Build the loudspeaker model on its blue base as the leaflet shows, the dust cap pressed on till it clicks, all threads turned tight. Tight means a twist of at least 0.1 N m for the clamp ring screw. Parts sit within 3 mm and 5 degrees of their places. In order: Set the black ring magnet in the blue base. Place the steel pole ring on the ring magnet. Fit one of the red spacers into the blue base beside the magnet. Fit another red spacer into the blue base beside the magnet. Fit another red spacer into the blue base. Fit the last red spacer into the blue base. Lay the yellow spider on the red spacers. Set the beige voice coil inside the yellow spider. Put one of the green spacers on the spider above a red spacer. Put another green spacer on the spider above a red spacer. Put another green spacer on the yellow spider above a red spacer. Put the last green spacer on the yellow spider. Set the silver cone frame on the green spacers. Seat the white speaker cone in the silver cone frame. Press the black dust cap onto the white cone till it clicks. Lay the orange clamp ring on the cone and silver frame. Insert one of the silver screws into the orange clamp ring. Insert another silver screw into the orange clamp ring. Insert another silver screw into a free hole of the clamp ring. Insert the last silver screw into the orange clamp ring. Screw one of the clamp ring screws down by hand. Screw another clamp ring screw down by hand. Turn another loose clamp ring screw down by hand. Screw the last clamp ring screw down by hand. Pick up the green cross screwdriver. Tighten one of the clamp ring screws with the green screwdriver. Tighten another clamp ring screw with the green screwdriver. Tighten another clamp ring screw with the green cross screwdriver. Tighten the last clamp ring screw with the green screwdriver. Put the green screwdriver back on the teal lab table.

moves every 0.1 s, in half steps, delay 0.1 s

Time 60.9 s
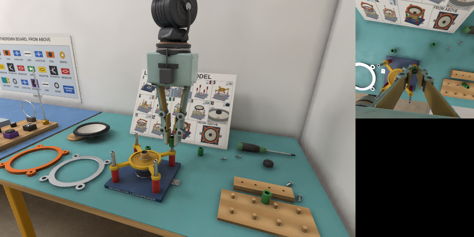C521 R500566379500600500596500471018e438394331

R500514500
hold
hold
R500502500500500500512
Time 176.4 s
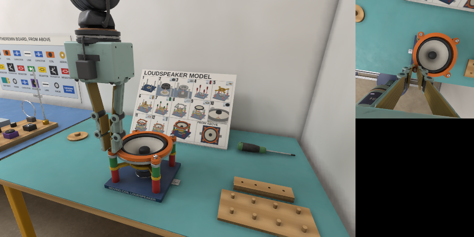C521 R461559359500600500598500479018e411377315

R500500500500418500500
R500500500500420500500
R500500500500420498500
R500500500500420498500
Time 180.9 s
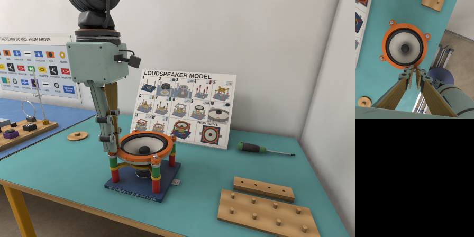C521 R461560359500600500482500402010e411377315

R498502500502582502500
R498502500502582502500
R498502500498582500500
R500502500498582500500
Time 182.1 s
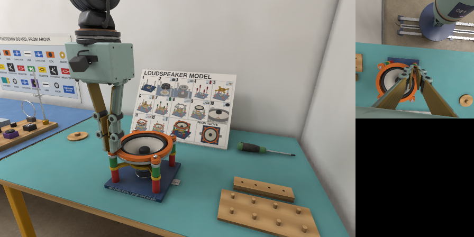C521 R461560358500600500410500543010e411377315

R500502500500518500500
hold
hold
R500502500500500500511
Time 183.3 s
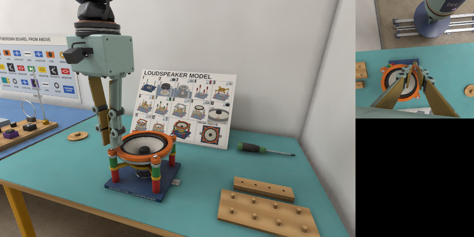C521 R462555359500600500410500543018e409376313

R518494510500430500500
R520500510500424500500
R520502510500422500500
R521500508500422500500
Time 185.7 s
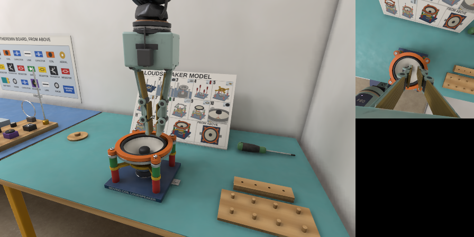C521 R488554372500600500599500486018e424384322

R520500510500422498500
R522500511500422500500
R520500510500422500500
R520502510502420500500
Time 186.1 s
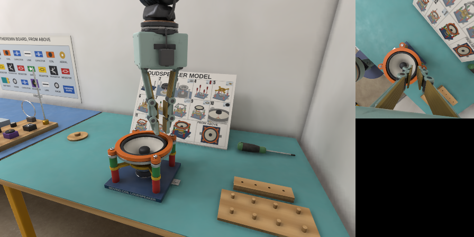C521 R493554375500600499587501550018e427386324

R520500510502422498500
R523500509500422498500
R521500508500422498500
R520506510500428500500
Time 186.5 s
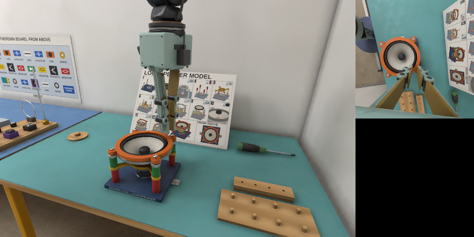C521 R498554377500600500544500590018e430388325

R515518507500442500500
R511526506500460498500
R506522501502478498500
R502512500
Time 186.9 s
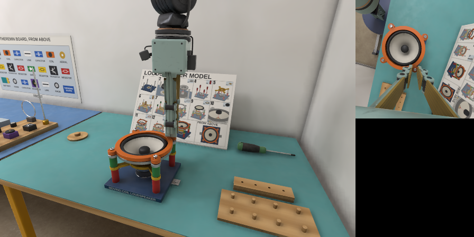C521 R500558378500600500514500599018e433390327

R502506500
R500502500500500500500
hold
hold
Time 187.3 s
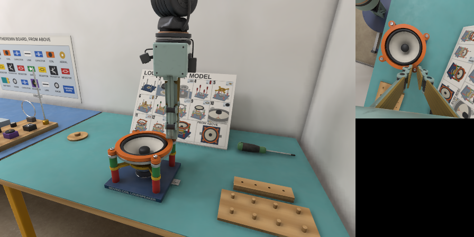C521 R500559378500600500512500599018e434391328

R500502500
R500504502
hold
hold
hold
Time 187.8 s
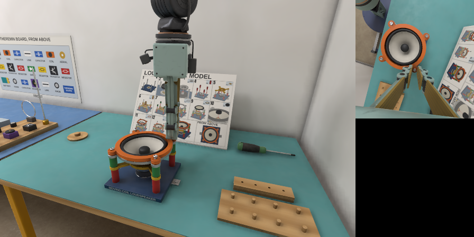C521 R500559379500600500512500599018e434391328

R500500500500502500489
hold
hold
hold
hold
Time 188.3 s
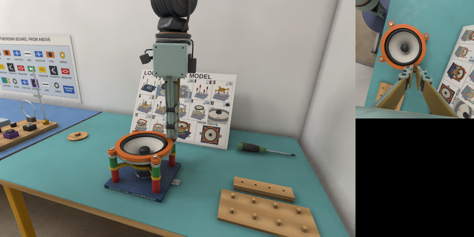C521 R500559378500600500513500599010e434391328

hold
R500502500500518500500
R500502500500548500500
R500502500500572500500
R500502500500580500500
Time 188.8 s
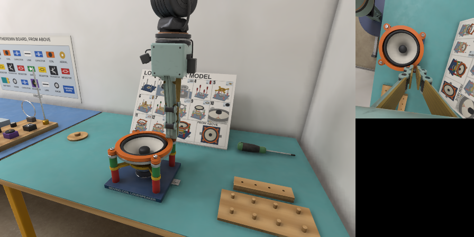C521 R500559378500600500529500596010e434391328

R500502500500580500500
R500502500500580500500
R500500500500580500500
R500500500500580500500
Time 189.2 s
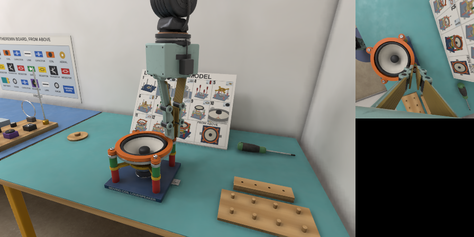C521 R500559379500600500582500557010e434391328

R500500500500580500500
R500500500500582500500
R500500500500582500500
R500500500500584500500
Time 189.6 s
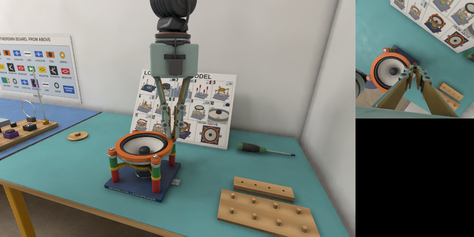C521 R500559379500600500600500499010e434391328

R500500500500584500500
R500500500500584500500
R500500500500584500500
R500500500500584500500
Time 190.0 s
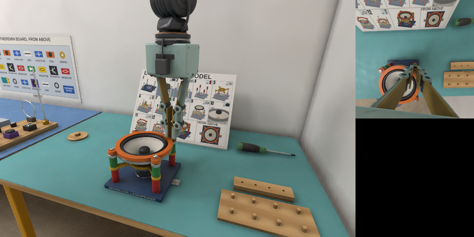C521 R500559379500600500580500440010e434391328

R500500500500582500500
R500500500500582500500
R500500500500584500500
R500500500500584500500
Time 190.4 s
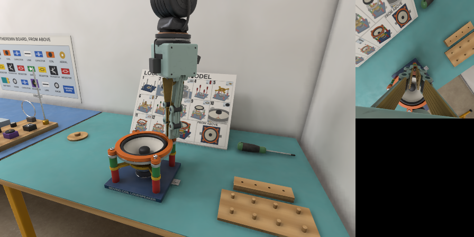C521 R500559379500600500530500405010e434391328

R500500500500584500500
R500500500502582500500
R500500500502580500500
R500500500500580500500
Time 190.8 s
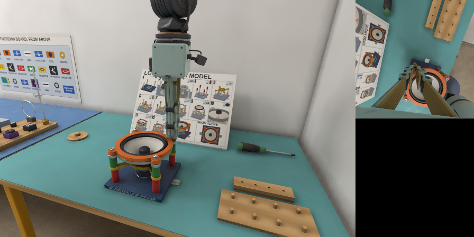C521 R500559378500600500476500403010e434391328

R500500500500580500500
R500500500500580500500
R500500500500580500500
R500500500500580500500
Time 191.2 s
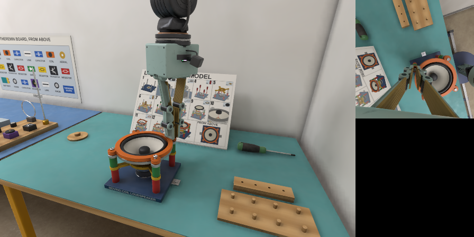C521 R500560378500600500420500440010e434391328

R500500500500578500500
R500500500502580500500
R500500500500580500500
R500500500500558500500
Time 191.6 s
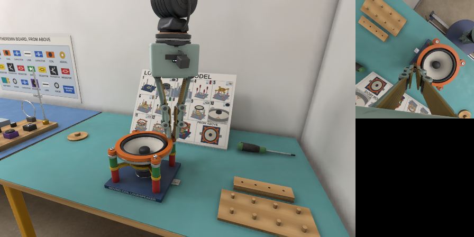C521 R500560378500600500401500488010e434391328

R500500500500526500500
hold
hold
R500500500500500500510
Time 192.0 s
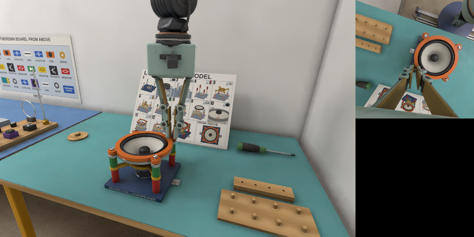C521 R500560378500600500401500514010e434391328

R500500500500500500508
hold
hold
R500502500500492500500
R500500500500464500500
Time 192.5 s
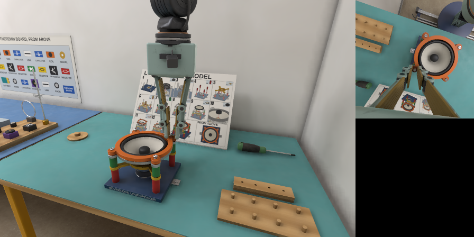C521 R500559378500600500401500514018e434391328

R500498500500434500500
R500498500500422500500
R500500500500420500500
R500500500500420500500
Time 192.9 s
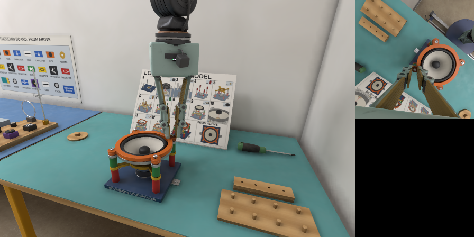C521 R500559378500600500406500467018e434391328

R500502500500420500500
R500500500500420500500
R500500500500422500500
R498500500500420500500
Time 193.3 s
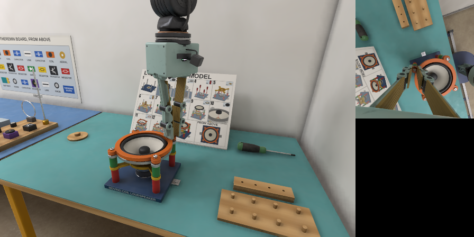C521 R500559378500600500435500424018e434391328

R500502500500418500500
R500500500500416500500
R500500500500416500500
R500500500500418500500
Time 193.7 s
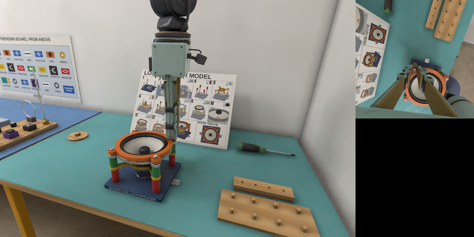C521 R500559378500600500492500400018e434391328

R500500500500416500500
R500500500500416500500
R500500500500416500500
R500500500500416500500
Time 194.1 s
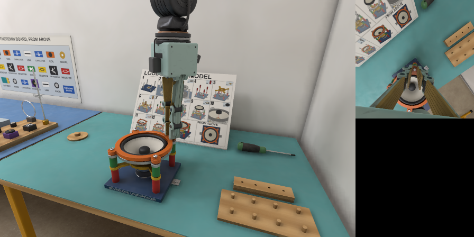C521 R500559378500600500559500419018e434391328

R500500500498418500500
R500500500498416500500
R500502500500416500500
R500500500500416500500
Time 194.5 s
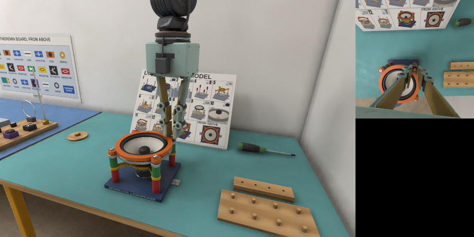C521 R500559378500600500595500469018e434391328

R500500500500418500500
R500502500500418500500
R500506500500416500500
R500506500500418500500
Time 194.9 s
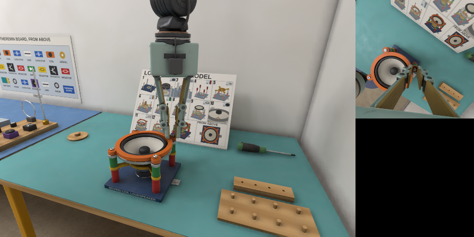C521 R500559378500600500595500531018e434391328

R500504500500420500500
R500504500500420500500
R500502500500420500500
R500502498500420500500
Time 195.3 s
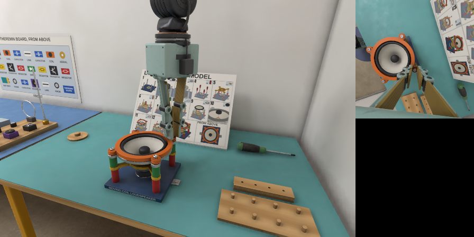C521 R500559379500600500567500575018e434391328

R500504498500420500500
R500504500500436500491
R500502500500466500489
hold
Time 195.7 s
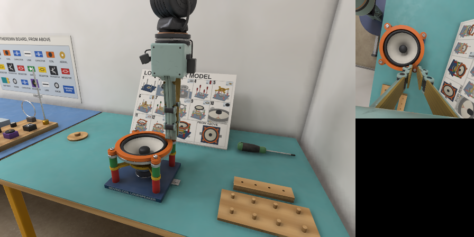C521 R500559379500600500516500599018e434391328

hold
hold
hold
R500502500500516500500
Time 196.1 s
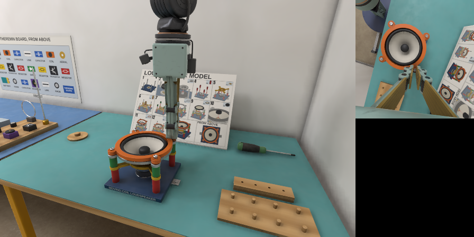C521 R500560379500600500512500599010e434391328

R500502500500548500500
R500502500500572500500
R500502500500580500500
R500502500500580500500
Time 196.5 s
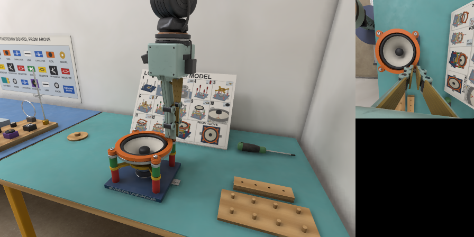C521 R500560379500600500548500588010e434391328

R500502500500580500500
R500502498500582500500
R500502498500582500500
R500502500500582500500
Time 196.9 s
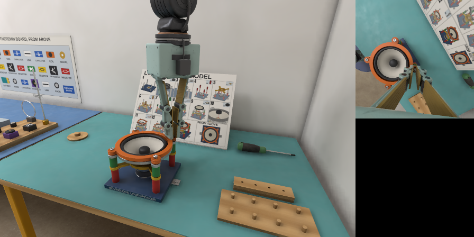C521 R500560379500600500592500539010e434391328

R500502500500582500500
R500502500500584500500
R500502498500586500500
R500502498500586500500
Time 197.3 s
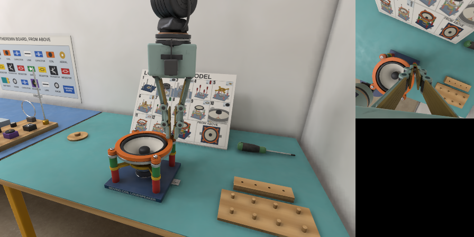C521 R500560379500600500597500478010e434391328

R498502498500584500500
R498502500500586500500
R498502500500586500500
R498502500500586500500
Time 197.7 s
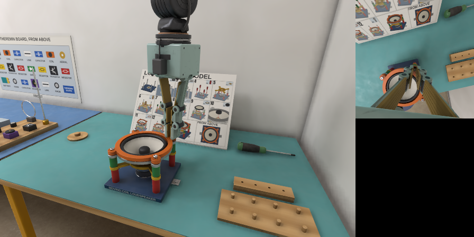C521 R500560379500600500571500430010e434391328

R498502498500584500500
R498502500500586500500
R498502500500586500500
R498502500500584500500
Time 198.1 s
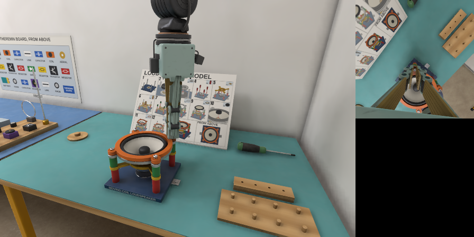C521 R500560379500600500516500401010e434391328

R498502500500584500500
R498502500500582500500
R498502500500580500500
R498502500500582500500
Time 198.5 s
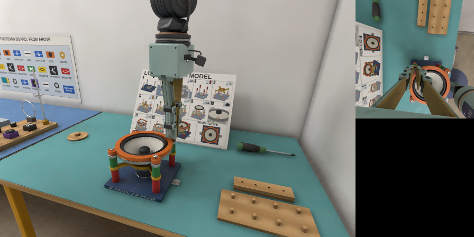C521 R500560378500600500450500414010e434391328

R498502500500582500500
R500502500500580500500
R500502500500580500500
R500502500502580500500
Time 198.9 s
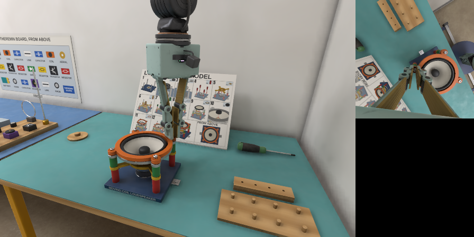C521 R500560378500600500410500457010e434391328

R498502500502582500500
R500502500500582500500
R500502500498562500500
R500502500500530500500
